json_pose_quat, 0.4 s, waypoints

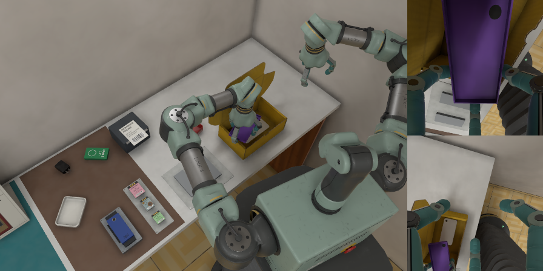R 486 -346 295, 7 -29 -95, -100 1 -8, 85, tips 0 -51 147, 43 25 147, -43 25 147. L 470 -61 111, -1 1 -100, -42 -91 0, 71, tips 0 49 146, 39 -23 146, -32 -19 146. Base. Camera -139 390 1195, 50 -25 -83, -43 -90 0
{"right": {"position": [0.486, -0.346, 0.295], "rotation": [0.077, 0.690, -0.708, 0.132], "gripper": 0.085, "thumb": [0.000, -0.051, 0.147], "index": [0.043, 0.025, 0.147], "middle": [-0.043, 0.025, 0.147]}, "left": {"position": [0.470, -0.061, 0.111], "rotation": [0.002, -0.976, 0.217, 0.004], "gripper": 0.071, "thumb": [0.000, 0.049, 0.146], "index": [0.039, -0.023, 0.146], "middle": [-0.032, -0.019, 0.146]}, "base": [0.000, 0.000, 0.000]}

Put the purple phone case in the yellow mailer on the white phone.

{"right": {"position": [0.486, -0.347, 0.295], "index": [0.044, 0.026, 0.147], "middle": [-0.044, 0.026, 0.147]}, "left": {"position": [0.510, -0.129, 0.111], "rotation": [-0.001, -0.922, 0.386, 0.002], "gripper": 0.056, "thumb": [0.001, 0.036, 0.144], "index": [0.027, -0.007, 0.142], "middle": [-0.030, -0.017, 0.145]}}
